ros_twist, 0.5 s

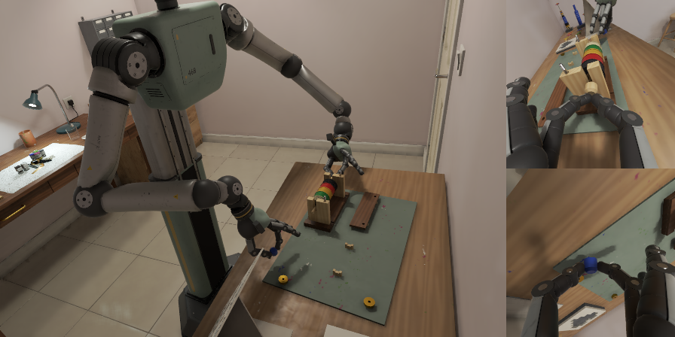R 418 -213 62, 36 14 -92, 44 85 30, 15, tips 0 -17 144, 23 86 142, 0 16 146, -23 83 143. L 473 195 76, 15 -93 -33, -91 0 -42, 0, tips 0 10 144, 23 -91 138, 0 -5 146, -23 -91 138. Base. Camera 814 -812 762, -49 71 -51, 86 49 -15

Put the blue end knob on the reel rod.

right_twist: {linear: {x: -0.031, y: 0.040, z: 0.009}, angular: {x: 0.56, y: 0.26, z: -0.28}}
right_gripper: {position: 0.000}
right_thumb: {thumb_x: 0.000, thumb_y: 0.000, thumb_z: 0.000}
right_index: {index_x: 0.000, index_y: -0.008, index_z: 0.004}
right_middle: {middle_x: 0.000, middle_y: 0.000, middle_z: 0.000}
right_ring: {ring_x: 0.000, ring_y: -0.007, ring_z: 0.003}
left_twist: {linear: {x: 0.001, y: 0.000, z: 0.000}, angular: {x: 0.00, y: 0.00, z: 0.00}}
left_gripper: {position: 0.000}
left_thumb: {thumb_x: 0.000, thumb_y: 0.002, thumb_z: 0.000}
left_index: {index_x: 0.000, index_y: 0.000, index_z: 0.000}
left_middle: {middle_x: 0.000, middle_y: 0.000, middle_z: 0.000}
left_ring: {ring_x: 0.000, ring_y: 0.000, ring_z: 0.000}
cmd_vel: {linear: {x: 0.000, y: 0.000}, angular: {z: 0.000}}
